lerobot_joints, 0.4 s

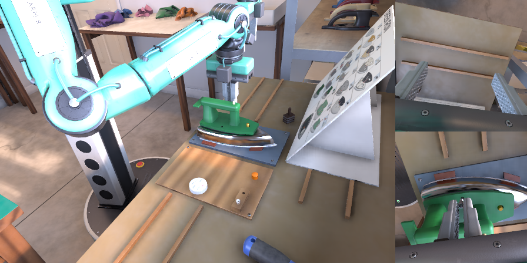R joints 22 29 -43 109 38 -103 157, 475 -171 897, -1 1 -100, 94 -34 -1, 8. L joints 82 23 -105 102 -101 74 -118, 515 44 987, -1 0 -100, 33 94 0, 91. Torso joints 801. Base. Camera 528 -794 1254, -20 79 -58, 98 17 -11
{"right_j1.pos": 22.1, "right_j2.pos": 29.0, "right_j3.pos": -42.6, "right_j4.pos": 108.7, "right_j5.pos": 37.5, "right_j6.pos": -103.3, "right_j7.pos": 157.3, "right_grip.pos": 7, "left_j1.pos": 81.8, "left_j2.pos": 23.4, "left_j3.pos": -105.0, "left_j4.pos": 102.1, "left_j5.pos": -101.3, "left_j6.pos": 74.1, "left_j7.pos": -117.9, "left_grip.pos": 83, "t1.pos": 801.5, "forward.pos": 0.0, "left.pos": 0.0, "turn_left.pos": 0.0}

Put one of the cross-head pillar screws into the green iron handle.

{"right_j1.pos": 20.8, "right_j2.pos": 29.1, "right_j3.pos": -42.3, "right_j4.pos": 107.7, "right_j5.pos": 36.6, "right_j6.pos": -102.0, "right_j7.pos": 156.4, "right_grip.pos": 0, "left_j1.pos": 81.9, "left_j2.pos": 23.4, "left_j3.pos": -105.0, "left_j4.pos": 102.1, "left_j5.pos": -101.2, "left_j6.pos": 74.1, "left_j7.pos": -118.0, "left_grip.pos": 83, "t1.pos": 801.2, "forward.pos": 0.0, "left.pos": 0.0, "turn_left.pos": 0.0}
